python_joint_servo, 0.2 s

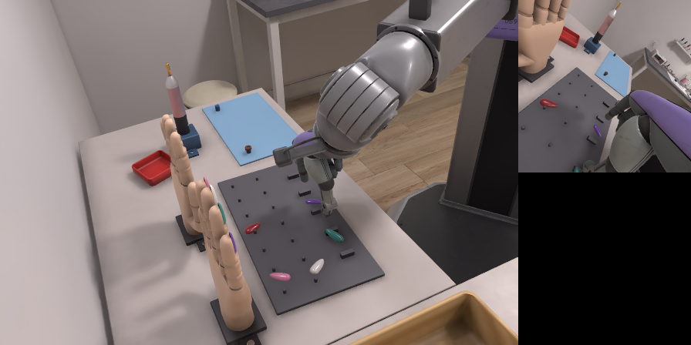R joints 10 85 206 149 103 -62, 662 -210 861, 1 3 -100, -66 -75 -2, 43, tips 15 5 121, 15 90 121, 6 36 86, -9 32 78, -18 32 70. Torso joints 630. Base. Camera 1126 35 1312, -64 -47 -61, -52 85 -11
arm.servo_j([0.179, 1.476, 0.206, 2.609, 1.802, -1.074])
arm.gripper.move(0.043)
arm.move_thumb(0.015, 0.005, 0.121)
arm.move_index(0.015, 0.090, 0.121)
arm.move_middle(0.006, 0.036, 0.086)
arm.move_ring(-0.009, 0.032, 0.078)
arm.move_little(-0.018, 0.032, 0.070)
torso.move(0.630)
base.move(0.000, 0.000, 0.000)

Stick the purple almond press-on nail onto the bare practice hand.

arm.servo_j([0.208, 1.482, 0.202, 2.717, 1.783, -0.975])
arm.move_thumb(0.015, 0.006, 0.120)
arm.move_ring(-0.009, 0.031, 0.077)
